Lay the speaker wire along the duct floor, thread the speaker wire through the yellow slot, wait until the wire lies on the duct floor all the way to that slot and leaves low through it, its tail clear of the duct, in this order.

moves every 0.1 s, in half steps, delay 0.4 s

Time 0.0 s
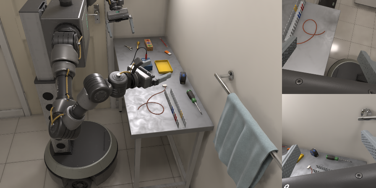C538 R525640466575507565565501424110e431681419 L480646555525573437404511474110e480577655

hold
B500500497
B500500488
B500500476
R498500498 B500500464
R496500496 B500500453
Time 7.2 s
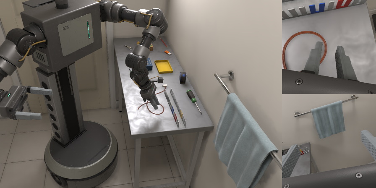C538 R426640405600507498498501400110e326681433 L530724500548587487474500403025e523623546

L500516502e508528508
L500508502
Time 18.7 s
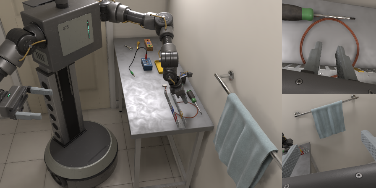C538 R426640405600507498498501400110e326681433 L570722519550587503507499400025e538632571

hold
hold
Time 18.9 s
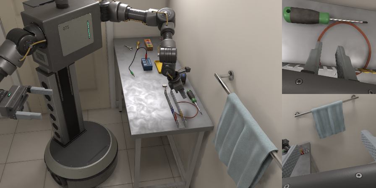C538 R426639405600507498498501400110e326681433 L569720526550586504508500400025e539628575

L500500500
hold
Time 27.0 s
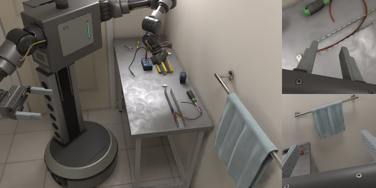C538 R426640405600507498498501400110e326681433 L545699546548583471448500415039e542613611

hold
hold
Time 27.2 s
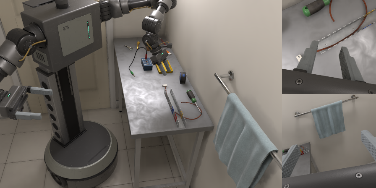C538 R426640405600507498498501400110e326681433 L545699546548583471448500415039e542613611

hold
hold
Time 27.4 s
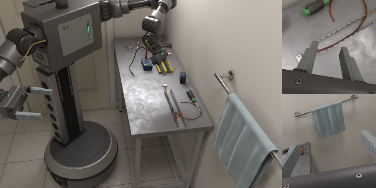C538 R426640405600507498498501400110e326681433 L545699546548583471448500415039e542613611

done
